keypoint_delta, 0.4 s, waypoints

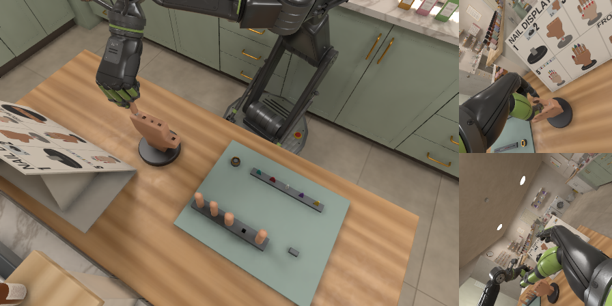R -349 301 732, 45 -17 -88, -89 -5 -45, 96, tips 15 -12 123, 21 106 124, 4 106 125, -13 107 122, -28 104 102. L -214 450 382, 7 100 -2, 43 -1 90, 3, tips 16 -34 124, 16 -59 125, 7 -45 62, -10 -43 55, -22 -42 51. Base. Camera 643, 1 87 48, 100 -1 0

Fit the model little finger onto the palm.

R500501500500499500500499500 L500512500498500495502500503t502486495i503514495m500500500r500500500l500500500 B500500500
